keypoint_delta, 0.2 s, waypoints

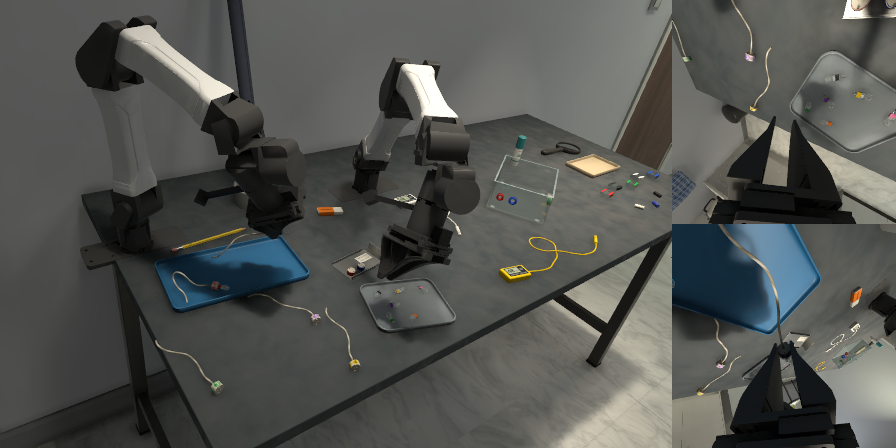R -57 532 788, 47 82 33, -1 -37 93, 16. L 154 536 699, -23 89 -40, 79 41 45, 22. Camera 634, 6 54 84, 99 -12 0

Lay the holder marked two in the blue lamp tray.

R502524517480514463476532458 L486526470546508529542526524
